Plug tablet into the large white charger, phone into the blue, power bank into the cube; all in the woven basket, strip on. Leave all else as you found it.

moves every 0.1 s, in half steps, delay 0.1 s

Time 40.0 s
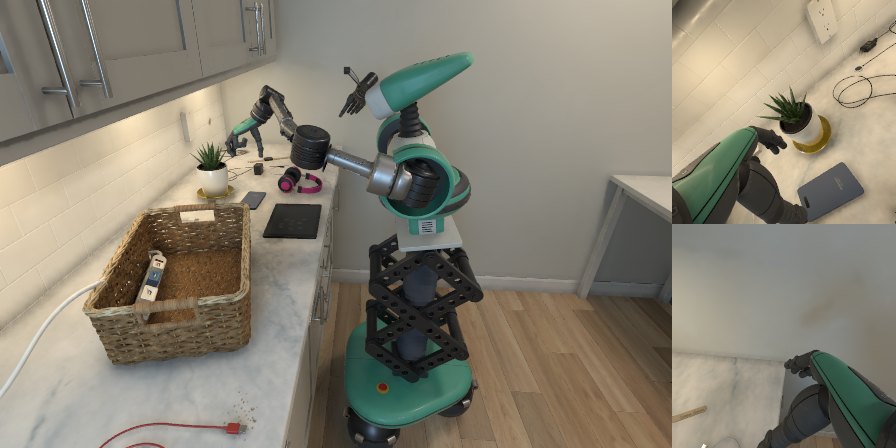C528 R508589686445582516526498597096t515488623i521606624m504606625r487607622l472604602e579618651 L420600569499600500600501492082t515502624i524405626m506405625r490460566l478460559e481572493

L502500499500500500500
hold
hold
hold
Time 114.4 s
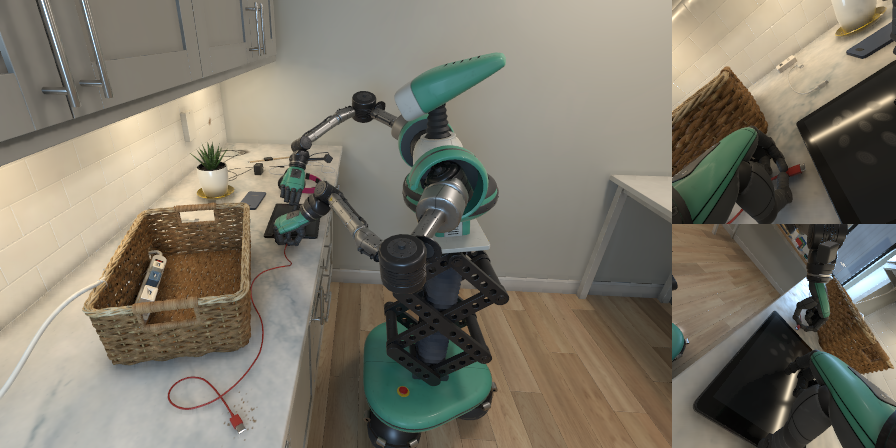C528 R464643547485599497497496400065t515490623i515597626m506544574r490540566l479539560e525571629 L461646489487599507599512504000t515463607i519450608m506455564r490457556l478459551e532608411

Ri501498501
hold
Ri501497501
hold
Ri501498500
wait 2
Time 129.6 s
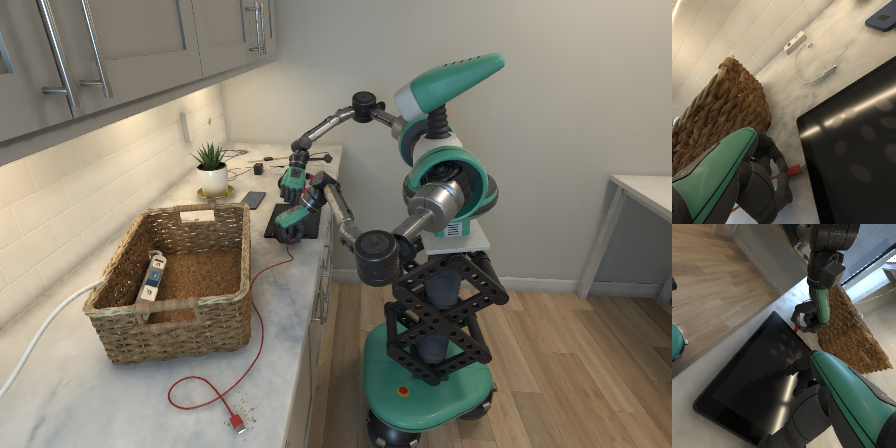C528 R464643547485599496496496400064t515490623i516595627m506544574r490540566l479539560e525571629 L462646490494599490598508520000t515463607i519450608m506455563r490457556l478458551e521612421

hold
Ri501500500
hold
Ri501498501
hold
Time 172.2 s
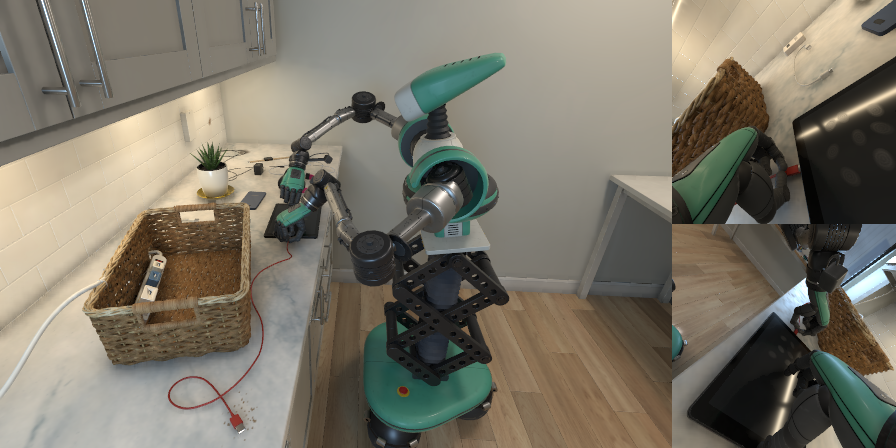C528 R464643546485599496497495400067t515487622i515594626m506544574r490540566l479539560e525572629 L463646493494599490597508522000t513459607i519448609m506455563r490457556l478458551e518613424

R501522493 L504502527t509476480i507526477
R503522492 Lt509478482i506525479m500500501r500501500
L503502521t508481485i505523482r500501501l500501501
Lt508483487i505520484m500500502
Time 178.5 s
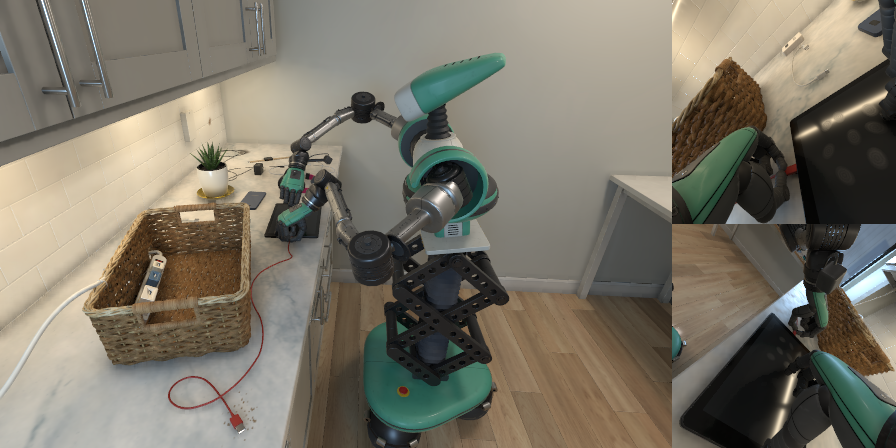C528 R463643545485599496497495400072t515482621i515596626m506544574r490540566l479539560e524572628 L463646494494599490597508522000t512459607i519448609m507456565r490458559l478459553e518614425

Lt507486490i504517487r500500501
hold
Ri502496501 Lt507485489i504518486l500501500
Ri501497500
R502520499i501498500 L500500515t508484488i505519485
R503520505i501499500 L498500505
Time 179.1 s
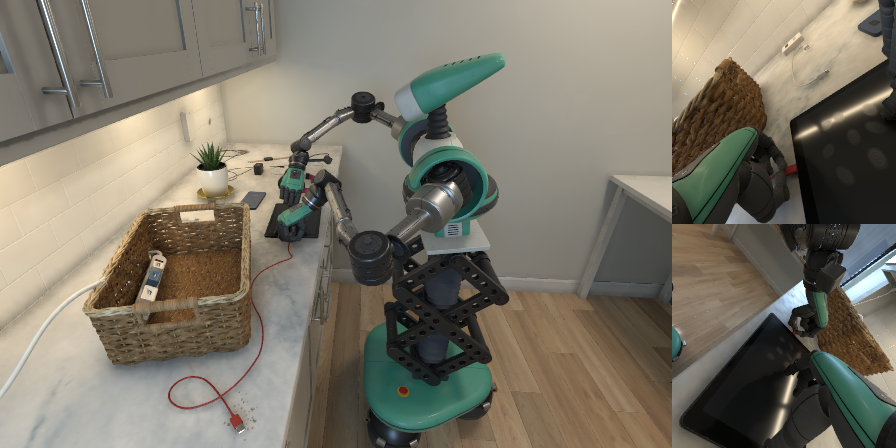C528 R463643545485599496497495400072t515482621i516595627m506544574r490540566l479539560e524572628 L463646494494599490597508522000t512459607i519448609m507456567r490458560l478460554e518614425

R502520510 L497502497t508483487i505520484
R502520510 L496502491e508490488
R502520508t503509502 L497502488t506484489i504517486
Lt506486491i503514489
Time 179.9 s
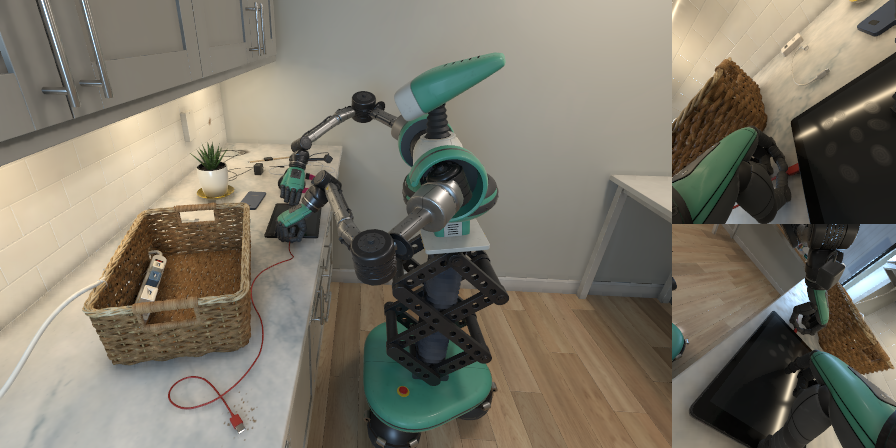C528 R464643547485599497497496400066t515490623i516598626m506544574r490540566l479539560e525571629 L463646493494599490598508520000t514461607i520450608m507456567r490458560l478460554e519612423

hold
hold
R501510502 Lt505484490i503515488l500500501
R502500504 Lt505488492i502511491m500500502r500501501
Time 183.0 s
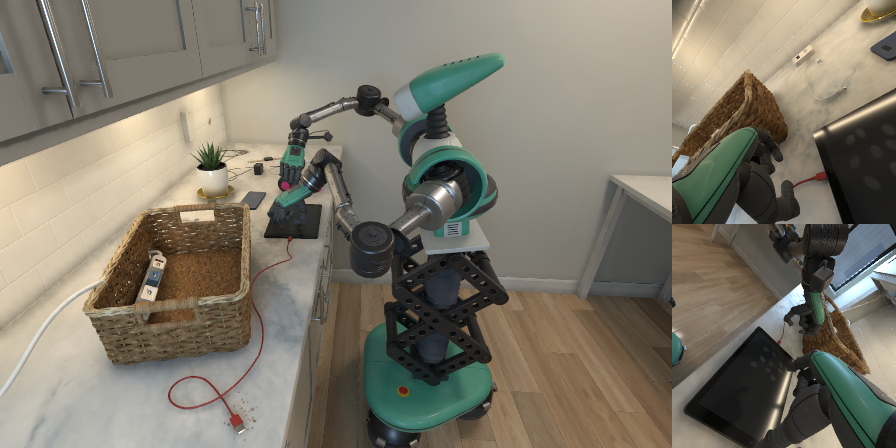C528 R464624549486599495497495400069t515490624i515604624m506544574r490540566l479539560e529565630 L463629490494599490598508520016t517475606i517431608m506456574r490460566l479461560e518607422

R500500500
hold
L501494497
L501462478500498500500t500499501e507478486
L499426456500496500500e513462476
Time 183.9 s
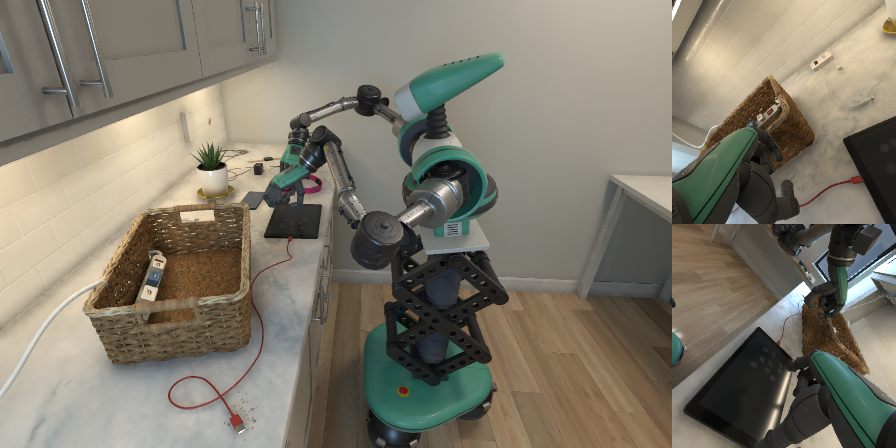C528 R464624548486599495497495400069t515490624i515604624m506544574r490540566l479539560e529565630 L463610479495599490597508523015t517474606i517431608m506456574r490460566l479461560e521597418

L497446409503490501500
L499466399502490499500
L499482393502488499500
L498494391503488501500
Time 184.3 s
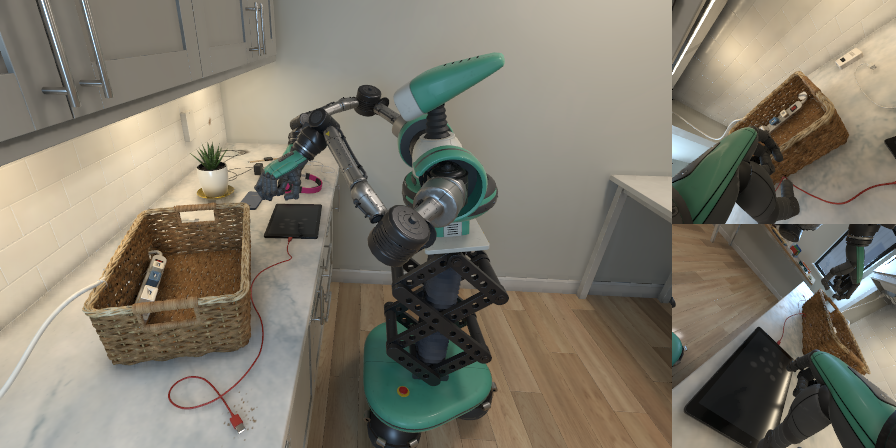C528 R464624549486599495497495400069t515490624i515604624m506544574r490540566l479539560e529565630 L463598461495600492595507529015t517474606i517431608m506456574r490460566l479461560e531592410

L498500391501488502500
L500500390500490500500
L498500391502488499500
L498500391503488501500
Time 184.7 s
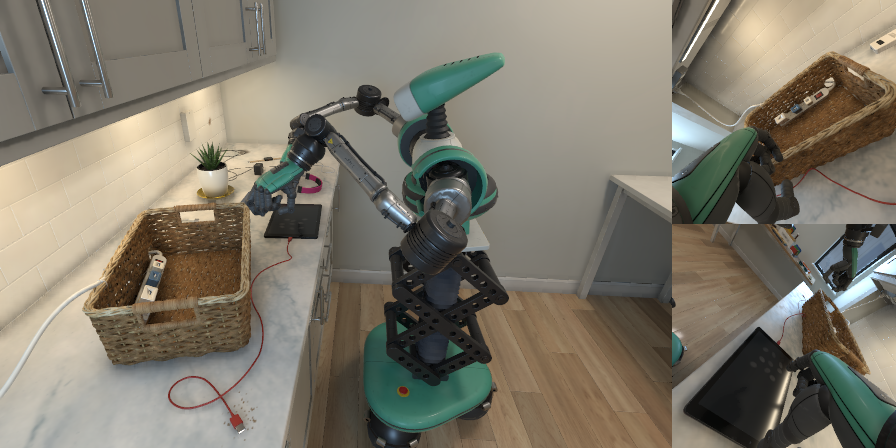C528 R464624548486599495497495400069t515490624i515604624m506544574r490540566l479539560e529565630 L463597437495600493593507537015t517474606i517431608m506456574r490460566l479461560e546590402

L498500391501488502500
L500498390501490502500
L498500391503490501500
L498500391503488501500
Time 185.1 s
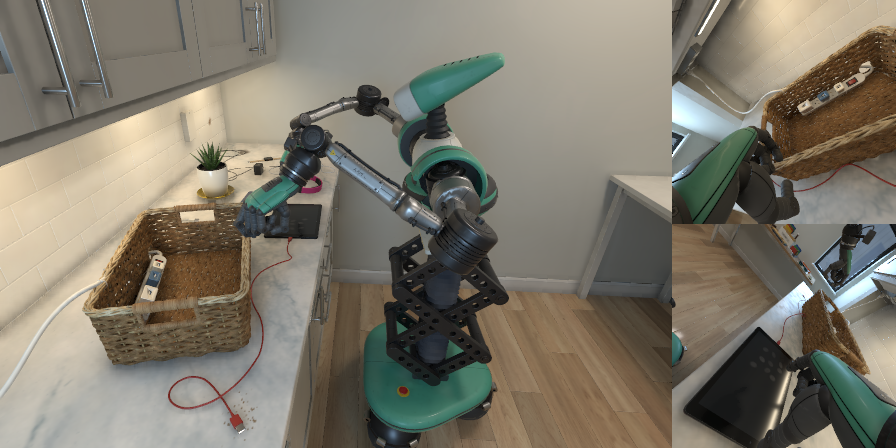C528 R464624549486599495497495400069t515490624i515604624m506544574r490540566l479539560e529565630 L462597414496600494589507545015t517474606i517431608m506456574r490460566l479461560e558588400

L498500391500488500500
L498500391500488500500
L498500391501488502500
L499500393501488502500
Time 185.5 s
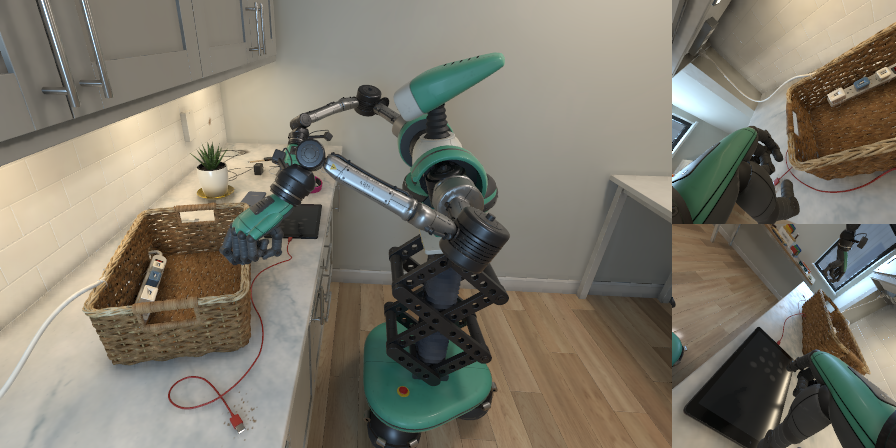C528 R464624549486599495497495400069t515490624i515604624m506544574r490540566l479539560e529565630 L462597388496600496585506553015t517474606i517431608m506456574r490460566l479461560e561587399

L499504393501488502500
L497512393500490500500
L498532400500492500500
L498554410500492500500
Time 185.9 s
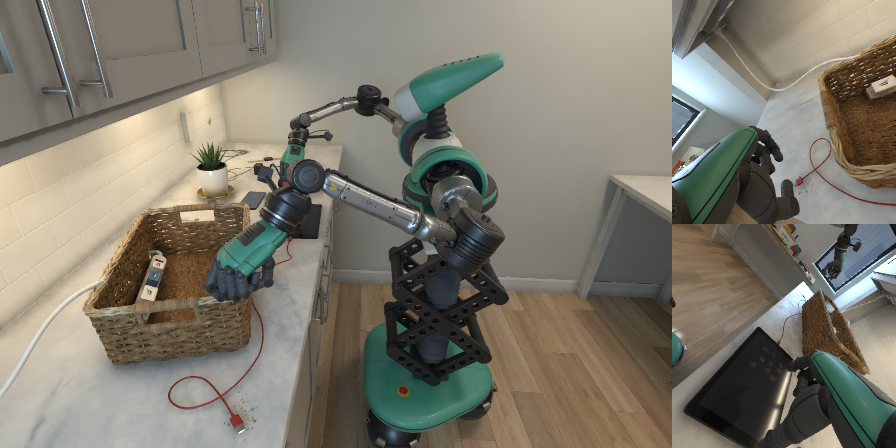C528 R464624549486599495497495400069t515490624i515604624m506544574r490540566l479539560e529565630 L462599365496600497580505559015t517474606i517431608m506456574r490460566l479461560e558588400

L499574428
L498588444
L498598453
L499600454
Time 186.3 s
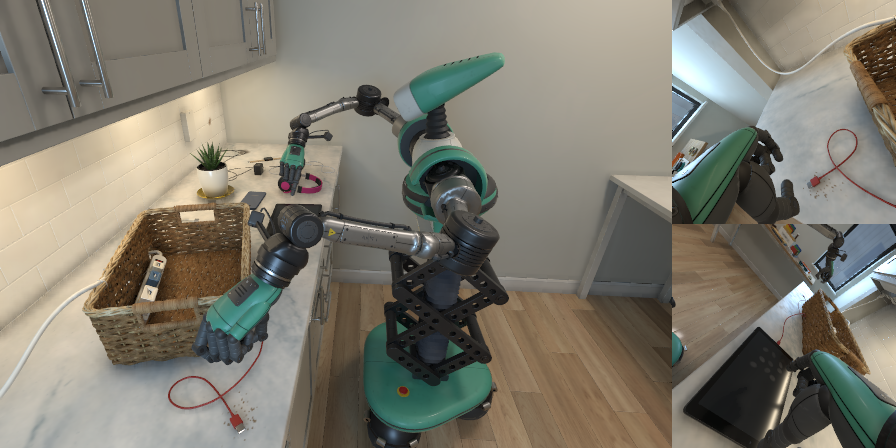C528 R464624548486599495497495400069t515490624i515604624m506544574r490540566l479539560e529565630 L462615350496600497579505562015t517474606i517431608m506456574r490460566l479461560e558589400

L499600456
L499594461
L499560474
L500520491
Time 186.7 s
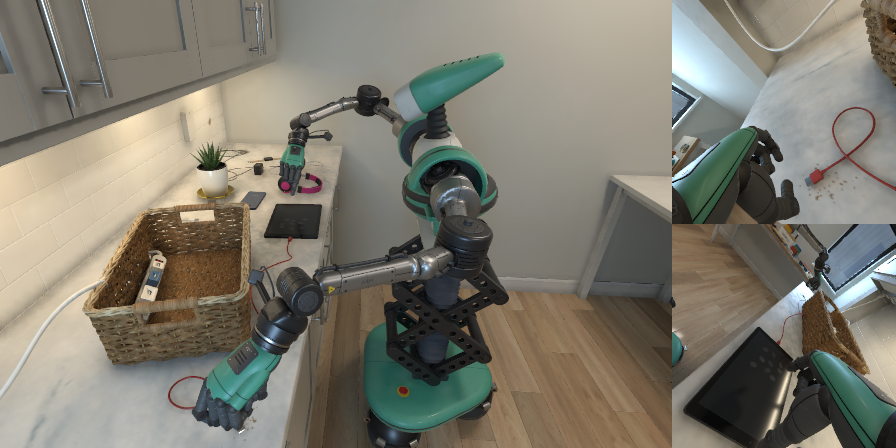C528 R464624548486599495497495400069t515490624i515604624m506544574r490540566l479539560e529565630 L462635341496600497579505562015t517474606i517431608m506456574r490460566l479461560e555592400

hold
hold
hold
L500500500
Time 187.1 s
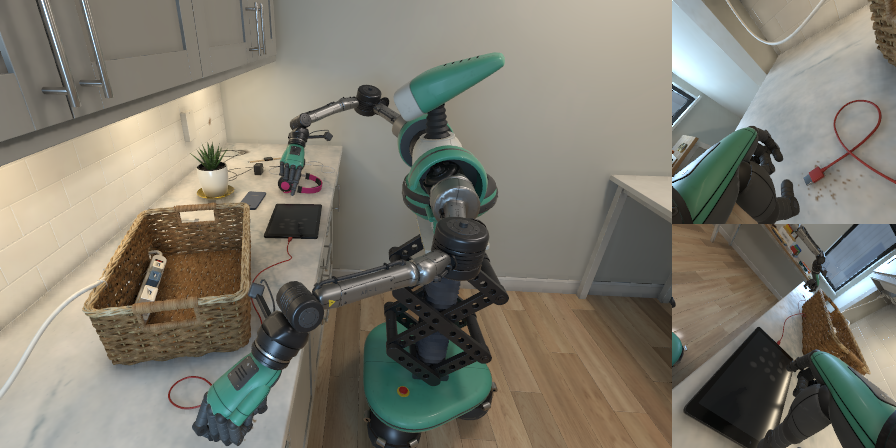C528 R464624549486599495497495400069t515490624i515604624m506544574r490540566l479539560e529565630 L462636341496600496579506562015t517474606i517431608m506456574r490460566l479461560e555592400

L499518507500498500500
L501550522500496500500
L503560525503496501500
L502542514
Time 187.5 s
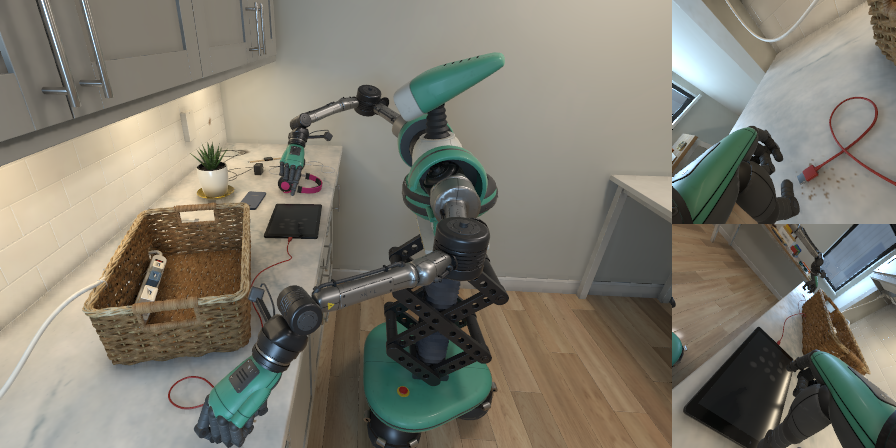C528 R464624549486599495497495400069t515490624i515604624m506544574r490540566l479539560e529565630 L462643343496600496577505563015t517474606i517431608m506456574r490460566l479461560e557591400

L500522504500498500500
L500514500
L500514500
L500514500
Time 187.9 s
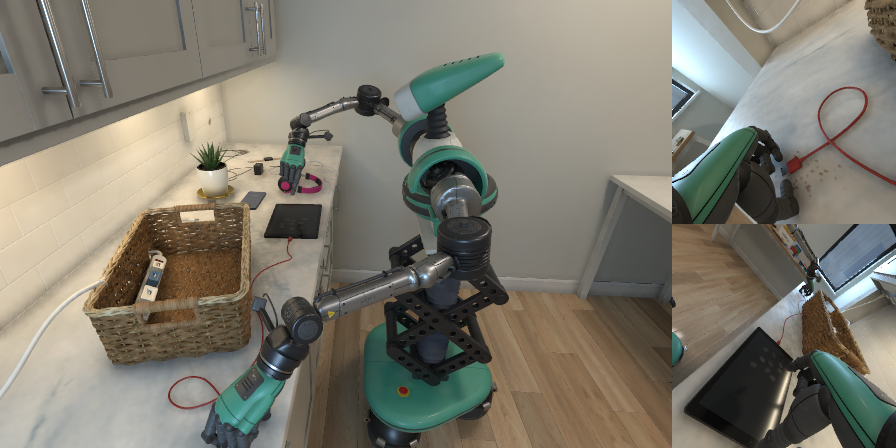C528 R464623549486599495497495400069t515490624i515604624m506544574r490540566l479539560e529565630 L462646344495600497577506564015t517474605i517431608m506456574r490460566l479461560e557592400

Lt501501502i500501500
hold
Lt501501503
L497510499t501502503
L498502501500504500500
L498498501t501503503
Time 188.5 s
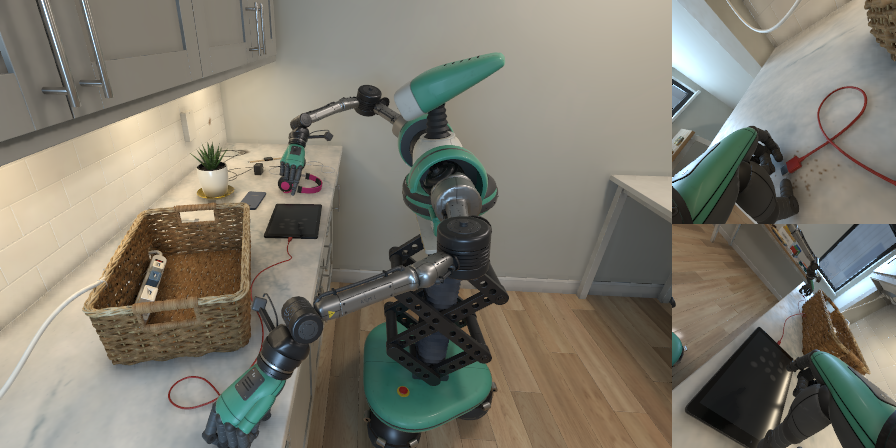C528 R464624549486599495497495400069t515490624i515604624m506544574r490540566l479539560e529565630 L462646345496600497577506563014t517473606i517432608m506456574r490460566l479461560e557592400

L498498501500504500500
hold
L501502502500502500500
hold
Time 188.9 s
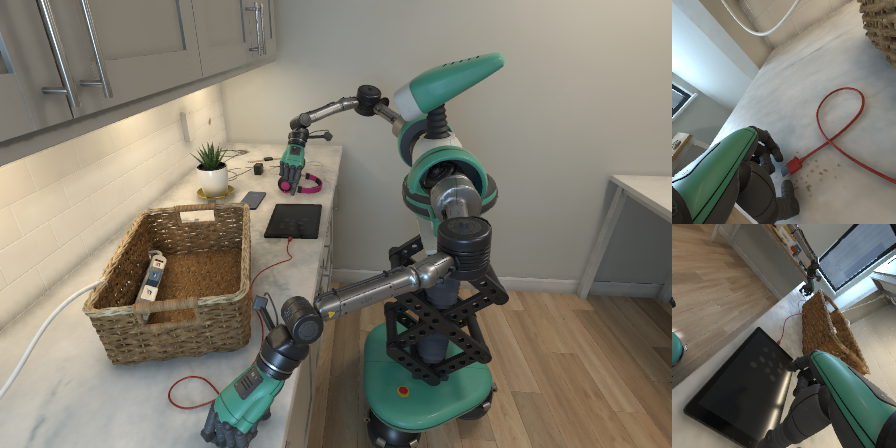C528 R464624549486599495497495400069t515490624i515604624m506544574r490540566l479539560e529565630 L462646345495600497578505562015t517474607i517432608m506456574r490460566l479461560e558591400

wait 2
Lt501495500i501505500
Lt500495499
Li500505500
Li500505500
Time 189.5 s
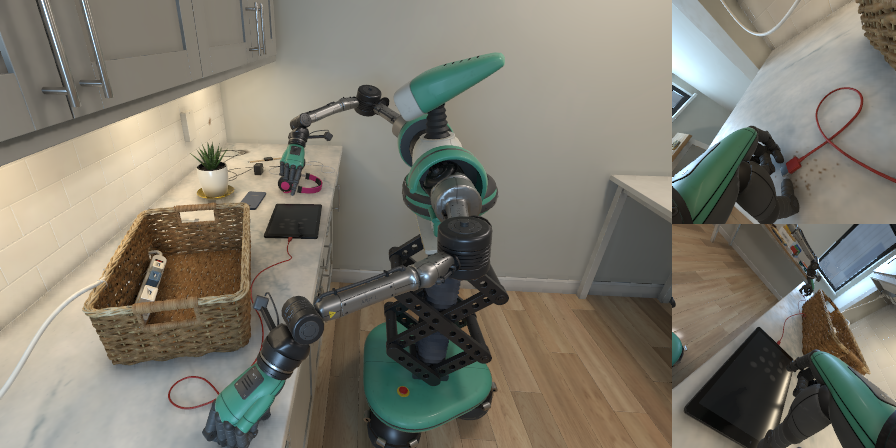C528 R464624549486599495497495400069t515490624i515604624m506544574r490540566l479539560e529565630 L462646345496600497579505562009t517471607i518436608m506456574r490460566l479461560e558591400

Li500505500
Lt500498500i500505500
Lt500497500i500505500
Lt500496500i500505500
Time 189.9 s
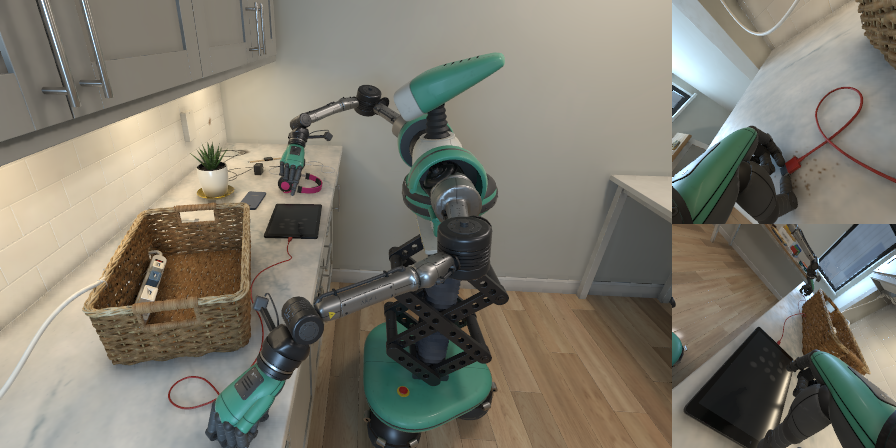C528 R464624549486599495497495400069t515490624i515604624m506544574r490540566l479539560e529565630 L462646345496600497578505562004t517468606i518441608m506456574r490460566l479461560e558591400

Li501505500
Lt500500499i500501499
Lt501498498i501503497m500500497r500499498l500500498
Lt501496498i501504497r500500497
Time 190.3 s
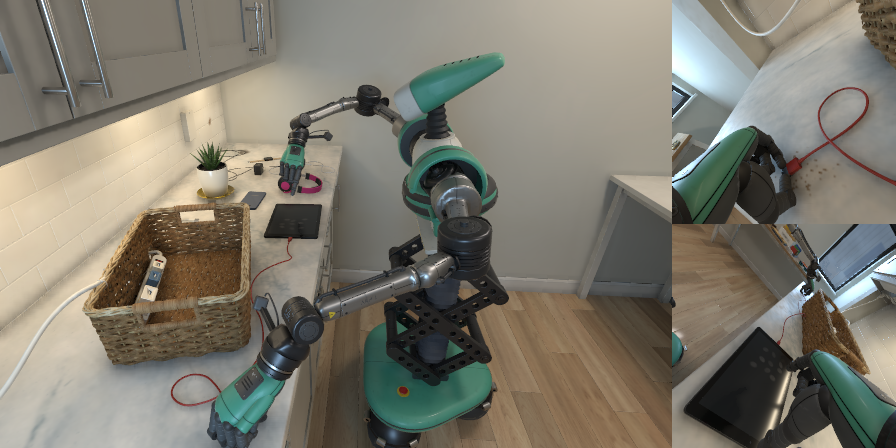C528 R464624549486599495497495400069t515490624i515604624m506544574r490540566l479539560e529565630 L462646345495600497578505562002t517467607i519444609m506456574r490460566l479461560e558591400

Lt501495498m500500497l501500497
Lm500500497r500500497
Li500505498m500500497r500500497l501499497
Lm500500497r500500497
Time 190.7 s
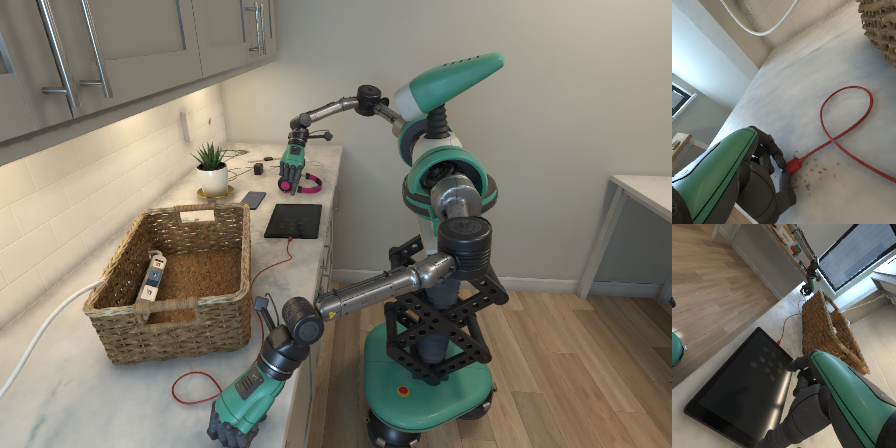C528 R464624549486599495497495400069t515490624i515604624m506544574r490540566l479539560e529565630 L462646345495600497578505562001t518466606i519444608m506456571r490460563l479461557e558591400

hold
L500498500m500500497r500500497l500500498
L501490497
L500482496
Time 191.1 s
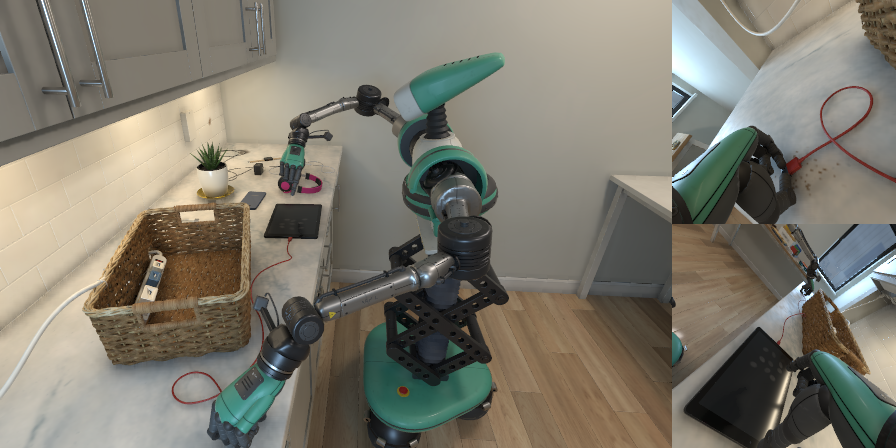C528 R464624549486599495497495400069t515490624i515604624m506544574r490540566l479539560e529565630 L462646345495600497579505562000t518466606i519444608m506456567r491460559l479460554e558591400

L501474497t500498499i501503498m500499498r499499499l500499499
L500470500
L500464500
L500470500r500498500
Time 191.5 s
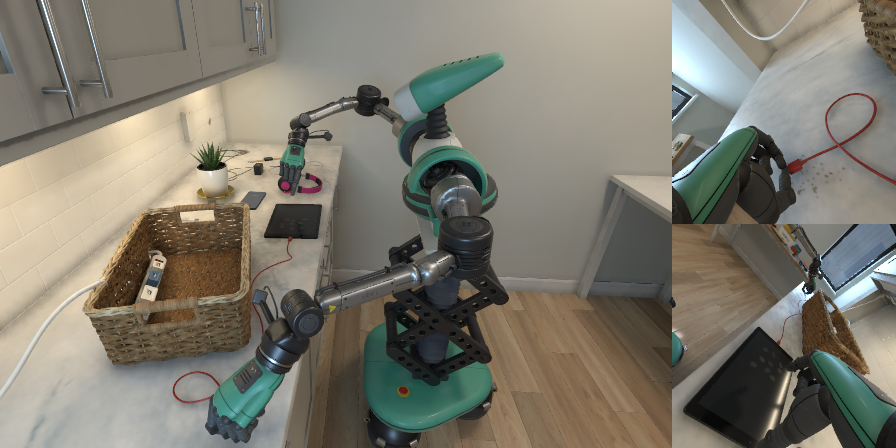C528 R464624548486599495497495400069t515490624i515604624m506544574r490540566l479539560e529565630 L462640344495600497578505562000t518465605i519444608m506455565r490460558l479459552e558591399

hold
hold
hold
L500498500
L500498500
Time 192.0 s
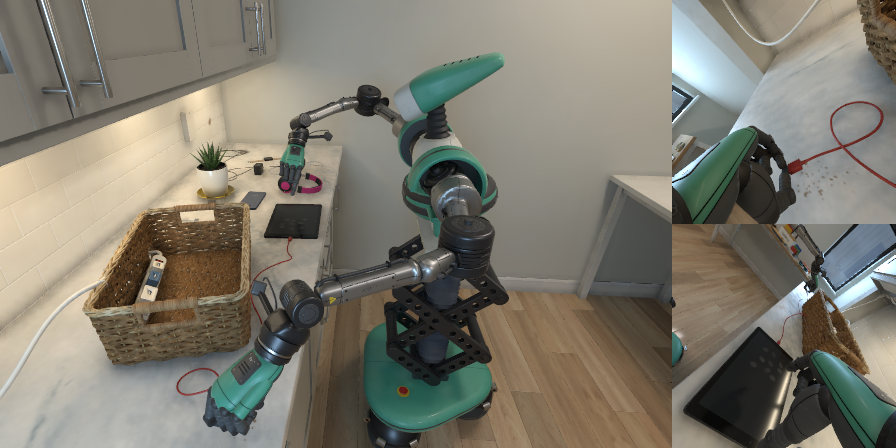C528 R464624548486599495497495400069t515490624i515604624m506544574r490540566l479539560e529565630 L462637344495600497579505562000t518465605i519444608m506455564r490458558l479459552e558590399

hold
Li500504498m500500501l500500501
L500490500m500501502r500500501
L500480500m500501503r500501502l500501502
L502480499m500501503r500501502
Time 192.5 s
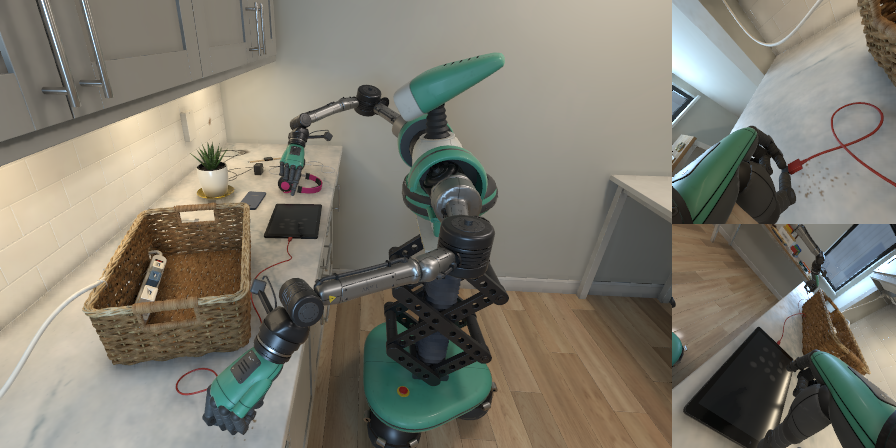C528 R464624548486599495497495400069t515490624i515604624m506544574r490540566l479539560e529565630 L462635344495600497578505562000t518465605i519444608m506456566r490458559l478459553e558590400

Lr500501502l501501502
Lm500500502
hold
hold
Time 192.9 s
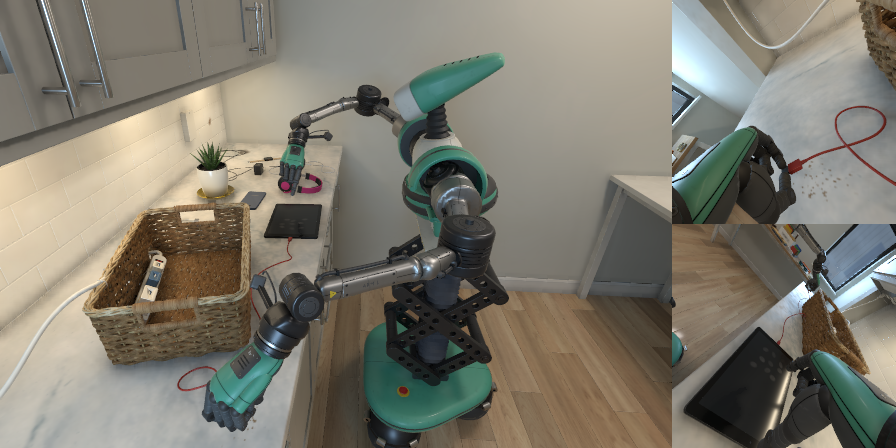C528 R464624549486599495497495400069t515490624i515604624m506544574r490540566l479539560e529565630 L462634344495600497578505562000t518465605i519444608m506457568r490459561l479460555e558590400

hold
R500486520495514503500 L500484500
R500474538487528506500 L498468501
R501468546484534508500 L499460503
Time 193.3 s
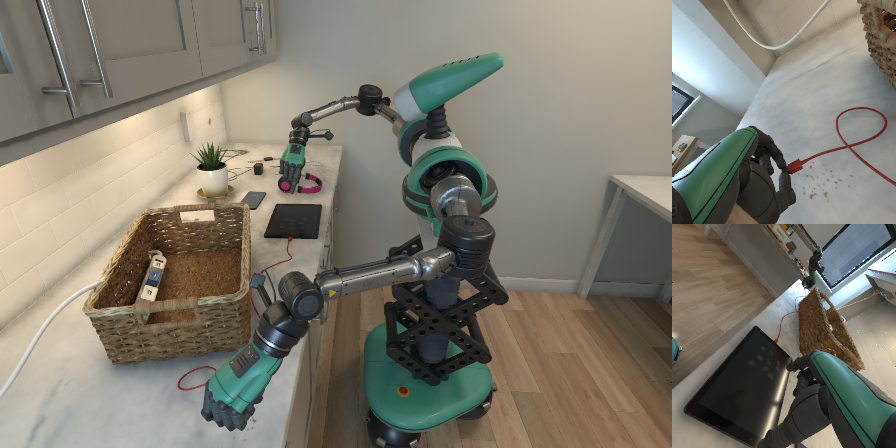C528 R463621552483598493487490401069t515490624i515604624m506544574r490540566l479539560e534565635 L461632344495600497579505562000t518465605i519445608m506457569r490459561l479460555e557590400

R501472546484534508500 L499460503
R500470547485534507500 L495462503
R499470545485534507500 L491464504
R500470542485534507500 L489466505
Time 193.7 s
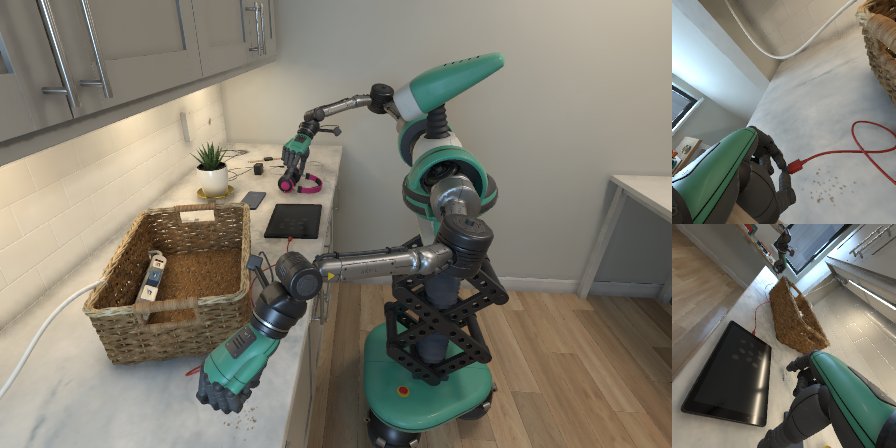C528 R463615560476596487467480408069t515490624i515604624m506544574r490540566l479539560e543565641 L461624345495600497579505562000t518465605i519445608m506457569r490459561l479460555e556590400

R501472544486534509500 L487466506
R501470544486534509500 L485466507
R501470544485534507500 L484466508497500499500
R499472545485534507500 L484466508
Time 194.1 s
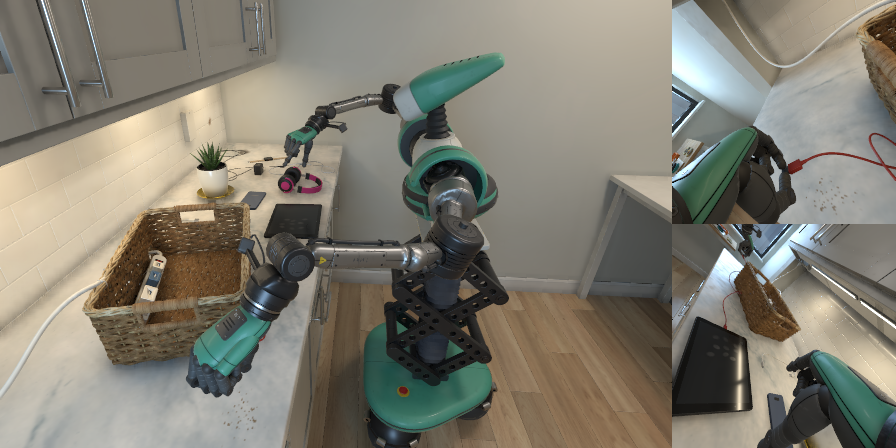C528 R463608570466593484444466424069t515490624i515604624m506544574r490540566l479539560e558566648 L458617346496600497579505562000t518465605i519445608m506457569r490459561l479460555e550592401

R499472545485534507500 L484466508
R501470544485534507500 L484466508
R501470544485536507500 L482468508
R501470544486536509500 L482468508
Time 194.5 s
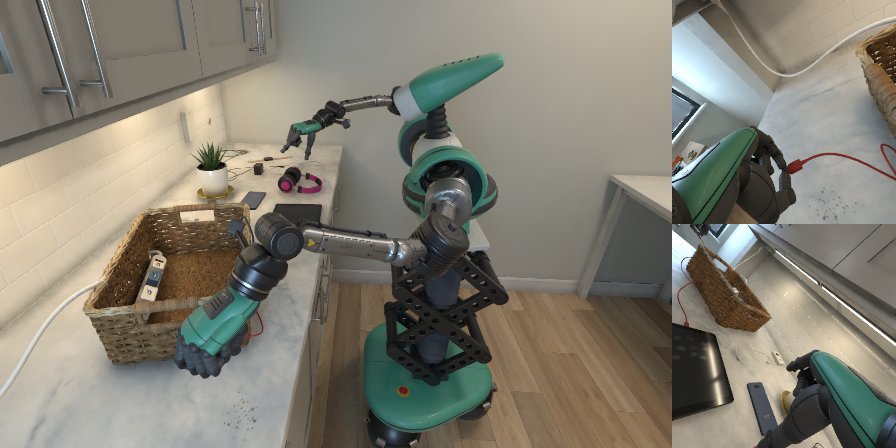C528 R463602580457589483430456444069t515490624i515604624m506544574r490540566l479539560e567570652 L454610348496600497579505562000t518465605i519445608m506457569r490459561l479460555e544592403

R499472545486534509500 L482466508
R499472545485534507500 L482466508
R500470542485536507500 L482468508
R500468542485536507500 L482468508
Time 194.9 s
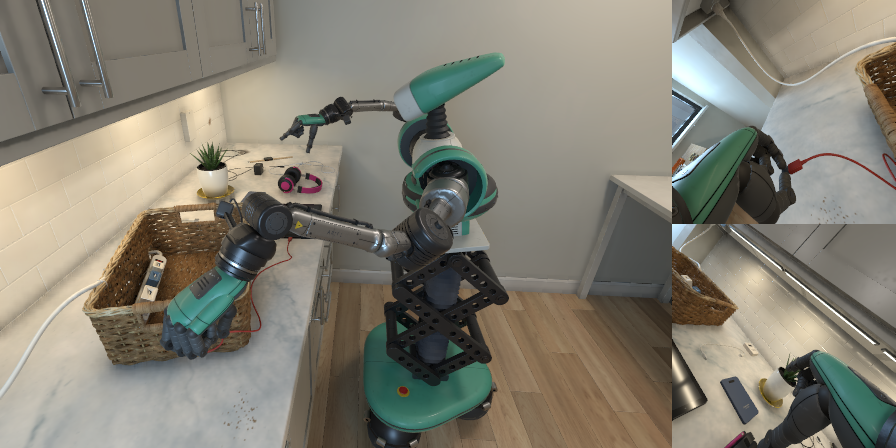C528 R462596589448585486421447469069t515490624i515604624m506544574r490540566l479539560e573578654 L450603349496600497579505562000t518465605i519445608m506457569r490459561l479460555e537590406

R501472539486532509500 L483470506
R501482526492520506500 L489480505
Lt499499500i501504497
hold
